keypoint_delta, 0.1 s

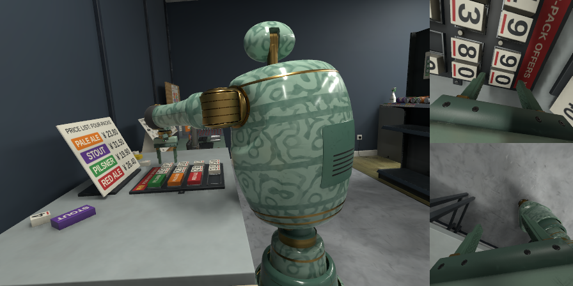R 314 189 1308, 0 100 0, 69 0 -72, 85. L -256 287 1171, 0 100 1, -100 0 1, 68. Base. Camera 1188, -1 18 98, 100 7 0

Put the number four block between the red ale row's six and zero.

R500500500500500500500500500 L501480487502500499502498500 B500500500
